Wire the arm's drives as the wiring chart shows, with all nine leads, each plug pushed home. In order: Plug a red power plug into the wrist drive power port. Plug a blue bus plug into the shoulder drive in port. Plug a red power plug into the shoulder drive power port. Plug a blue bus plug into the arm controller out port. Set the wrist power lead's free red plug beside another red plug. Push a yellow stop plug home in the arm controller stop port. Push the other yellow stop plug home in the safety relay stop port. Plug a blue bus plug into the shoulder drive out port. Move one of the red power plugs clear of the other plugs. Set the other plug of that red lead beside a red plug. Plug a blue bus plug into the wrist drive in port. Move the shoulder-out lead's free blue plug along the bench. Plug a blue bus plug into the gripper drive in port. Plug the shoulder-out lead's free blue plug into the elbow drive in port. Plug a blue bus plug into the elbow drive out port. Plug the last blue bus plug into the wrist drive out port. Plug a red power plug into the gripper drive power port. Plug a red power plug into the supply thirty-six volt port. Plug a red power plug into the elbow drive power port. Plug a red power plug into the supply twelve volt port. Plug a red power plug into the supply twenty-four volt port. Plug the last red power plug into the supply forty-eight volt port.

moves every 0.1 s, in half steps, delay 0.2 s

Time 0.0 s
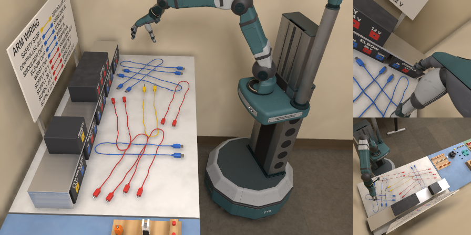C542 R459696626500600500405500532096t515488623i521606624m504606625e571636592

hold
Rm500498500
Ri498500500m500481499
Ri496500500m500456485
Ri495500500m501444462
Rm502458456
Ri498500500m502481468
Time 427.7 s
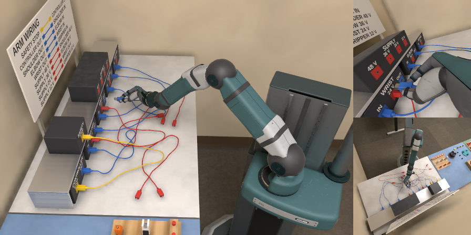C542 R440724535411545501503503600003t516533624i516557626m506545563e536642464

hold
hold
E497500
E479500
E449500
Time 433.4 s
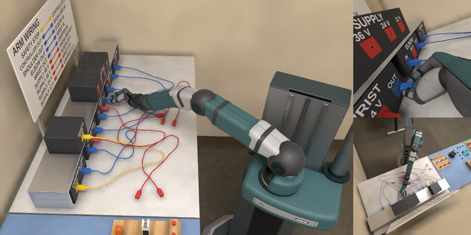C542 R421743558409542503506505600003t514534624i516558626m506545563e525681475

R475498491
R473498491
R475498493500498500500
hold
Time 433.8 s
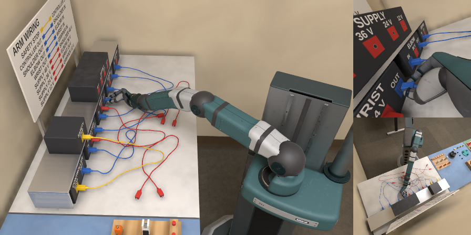C542 R420743558409542503506506600002t512535623i516559626m506545563e525682475

R481500494
R485500496
R487500495
R490500497
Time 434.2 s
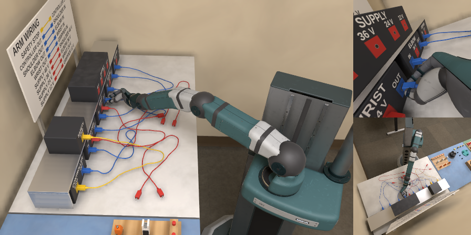C542 R419743558410543502506506600001t511536623i516560626m506545563e525683474

R492500497
hold
hold
R493500493
R495498491
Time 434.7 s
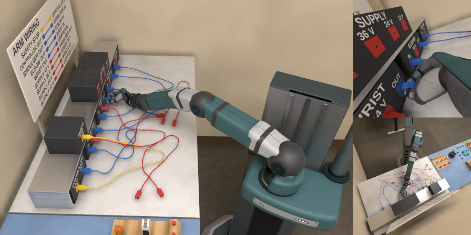C542 R420743558410543503506506600001t512536623i516560626m506545563e525682475

R491498491
R485500492
R481500492
R479498492
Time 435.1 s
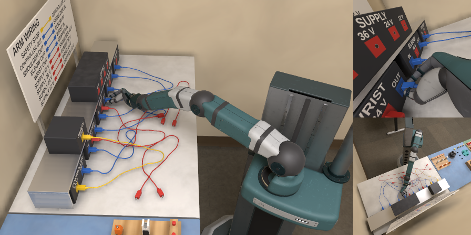C542 R420743557409542503506506600002t512536623i516560626m506545563e525681474

hold
R485500494
hold
hold
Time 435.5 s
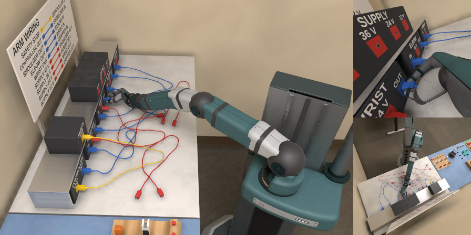C542 R419743557409542502505506600001t512536623i516560626m506545563e525683474

R491502495
R494502499
R496502500502500500500
R498502500
R498502500
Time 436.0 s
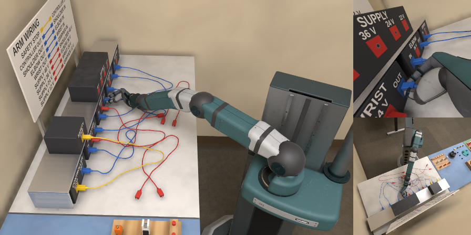C542 R419743557409542502505506600002t512536623i516559626m506545563e525683474

hold
hold
R494502501
R492502501
R490502499
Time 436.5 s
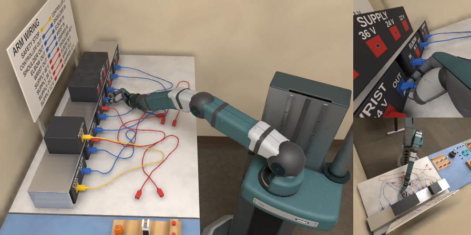C542 R419743558409542503505505600002t513535623i516559626m506545563e525683474

R488502499
hold
R492502501
hold
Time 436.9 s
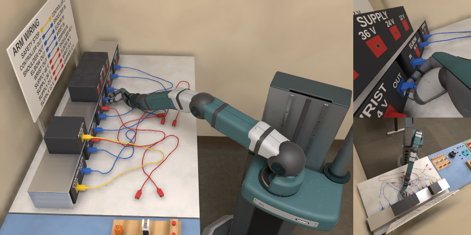C542 R419743558410543502505505600002t512535623i516558625m506545563e525684475

hold
R498502500500500500500
hold
hold
hold
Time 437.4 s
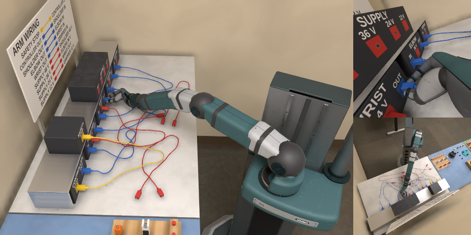C542 R419743558410543502505506600002t512535623i516559626m506545563e525683475

R500500500
hold
Rt505530486
hold
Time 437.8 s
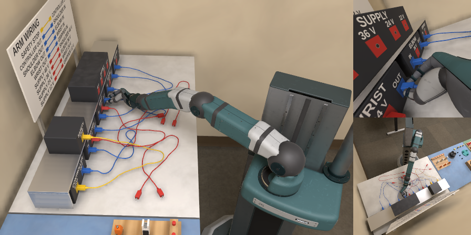C542 R419743558410543503505505600002t513535623i516559626m506545563e525683475

Rt505529487i506469485
Rt502515495i502484494
Rt500499500i500501500
Rt500498500i500502500
Rt500496500i500504500
Rt502491500i500510499m500499503
Rt503490500i500510499m500498504
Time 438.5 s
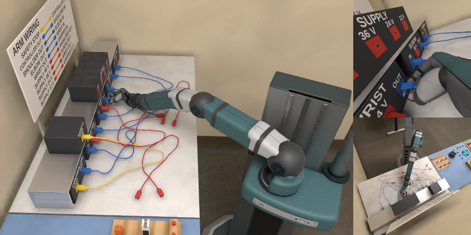C542 R419743558410543503505505600006t512532623i516561626m506545563e525683475

Rt502494501i499506500m500499508
R500500500t501498501m500499507
R516494498500502500500m500500506
R542484497500504502500t501501500i500499500m500500503
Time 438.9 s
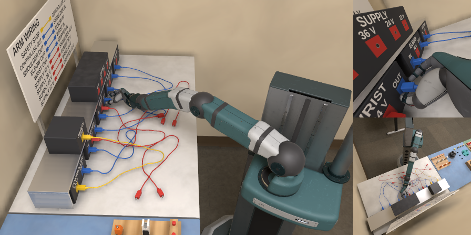C542 R419743558410543503505505600019t514523624i515570625m506543569e525683475

R557466485500504500500m500501503
R558448465500500496500
R551446438501496492500
R540458413503492490500
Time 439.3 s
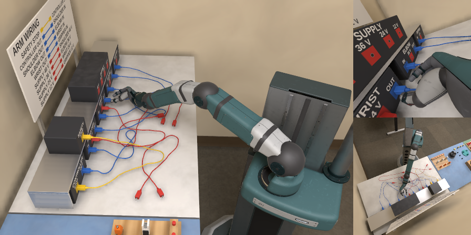C542 R428738556410543505507505600018t515524624i515570626m507543574e527672474

R532470398503488488500
R530474394501488488500
R530474394501486488500
R528474392503486488500
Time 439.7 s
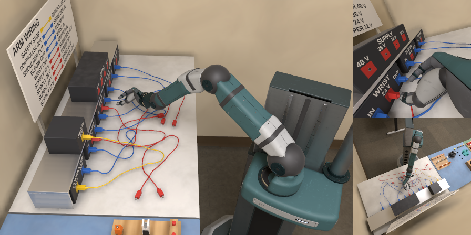C542 R437730538413549500502503600018t515524624i515570626m507544575e533649467

R528476392503484488500
R528474392503484488500
R530474392503484488500
R527474390503482488500
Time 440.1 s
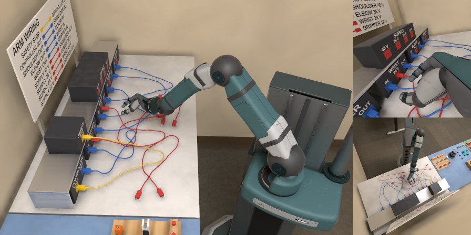C542 R445725516417556493493501600018t515524624i515570626m507544575e538634457

R527476390503482488500
R528476392503482488500
R528474392503480488500
R528474392505480489500
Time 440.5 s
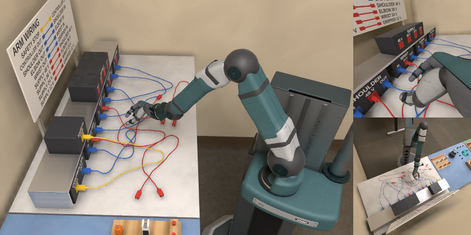C542 R453720494423563485481500598018t515524624i515570626m507544575e546623445

R527474390505478489500
R527476390505476487500
R528476394503476490500
R526476398503478490500
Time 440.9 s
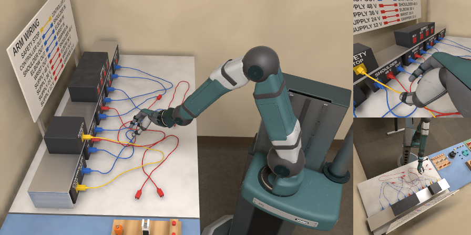C542 R460715473431569477467498594018t515524624i515570626m507544575e556614434

R521478409503478492500
R517482423503482494500
R510490448502488496500
hold
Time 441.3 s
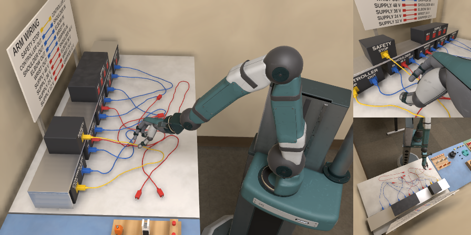C542 R466710454440574470453498588018t515524624i515570626m507544575e568609426

R497500490500498498500
hold
hold
R500496498
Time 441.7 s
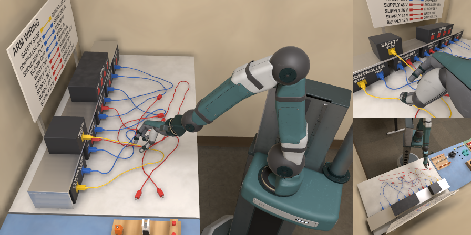C542 R467709449442575467449499586018t515524624i515570626m507544575e571608423

R500486500e500486500
R500474500e500472500
R500462500e500462500
R500454500e506458497
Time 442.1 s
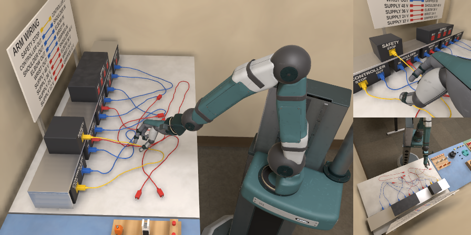C542 R467707449442575467449499586018t515524624i515570626m507544575e572607423

R500448500e508456497
R500450500e506458497
R500460500e500458500
R500462500e496458500
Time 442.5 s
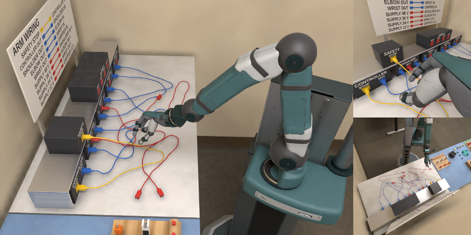C542 R467697449442575467449499586018t515524624i515570626m507544575e573599423

R500458500e500458500
R500458500e500458500
R500458500e498458500
R500458500e500456500
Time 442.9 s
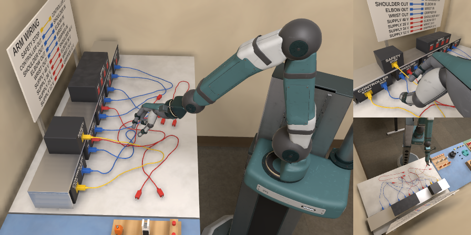C542 R467688449442575467449499586018t515524624i515570626m507544575e573590423

R500458500e500458500
R500460498e500458500
R500458498e500458500
R500458500e500458500
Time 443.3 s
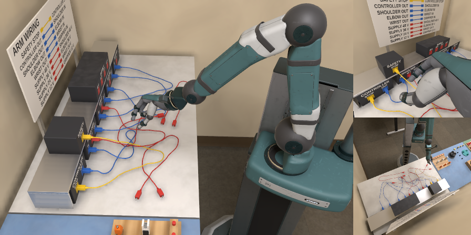C542 R467679449442575467449499586018t515524624i515570626m507544575e573581423

R500462500e496458500
R500470500e488460503
R500484500e490474503
R500494500
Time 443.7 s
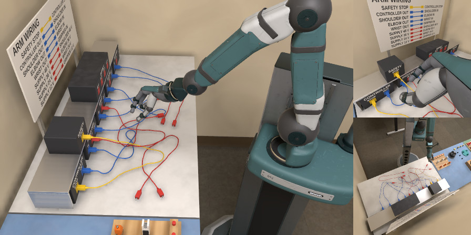C542 R467671449442575467449499586018t515524624i515570626m507544575e573572423

hold
hold
hold
hold
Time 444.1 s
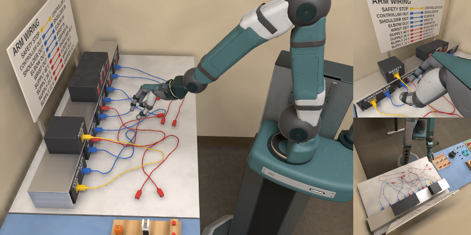C542 R468669449442575467449499586018t515524624i515570626m507544575e571568423

B500500503
B500500514
B500500530
R500500498 B500500545
B500500558
